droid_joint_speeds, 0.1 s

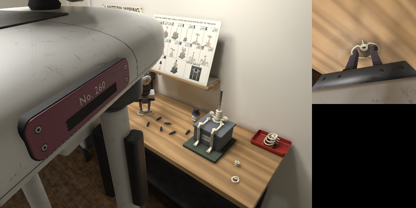R joints -53 93 107 89 100 66 -66, 839 124 836, 23 11 -97, 45 -89 0, 34. Torso joints 662. Base. Camera -151 -328 1482, 81 31 -50, 35 -94 -2

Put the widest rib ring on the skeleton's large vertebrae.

[0.02, -0.07, 0.06, -0.03, 0.07, -0.06, -0.02, 0.69, 0.000, 0.000, 0.000, 0.00]
